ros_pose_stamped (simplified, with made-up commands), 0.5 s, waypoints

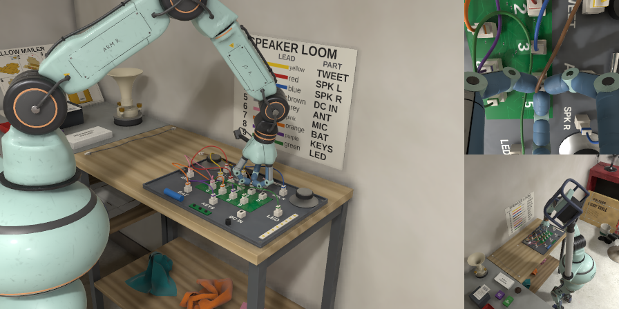R 465 -197 38, 0 23 -97, 85 -52 -13, 7, tips 0 -13 132, 9 6 132, -9 5 131. Base. Camera -412 -900 603, 69 61 -39, 67 -74 2
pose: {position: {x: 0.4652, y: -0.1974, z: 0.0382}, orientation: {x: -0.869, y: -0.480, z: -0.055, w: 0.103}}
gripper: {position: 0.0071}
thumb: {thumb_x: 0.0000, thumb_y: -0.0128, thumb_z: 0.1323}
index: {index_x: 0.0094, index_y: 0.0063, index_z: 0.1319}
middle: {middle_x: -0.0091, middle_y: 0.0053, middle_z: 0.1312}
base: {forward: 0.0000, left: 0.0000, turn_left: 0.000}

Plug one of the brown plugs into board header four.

pose: {position: {x: 0.4642, y: -0.1980, z: 0.0362}, orientation: {x: -0.868, y: -0.482, z: -0.054, w: 0.103}}
gripper: {position: 0.0000}
thumb: {thumb_x: 0.0000, thumb_y: -0.0093, thumb_z: 0.1304}
index: {index_x: 0.0052, index_y: 0.0030, index_z: 0.1290}
middle: {middle_x: -0.0060, middle_y: 0.0036, middle_z: 0.1291}
base: {forward: 0.0000, left: -0.0001, turn_left: 0.000}
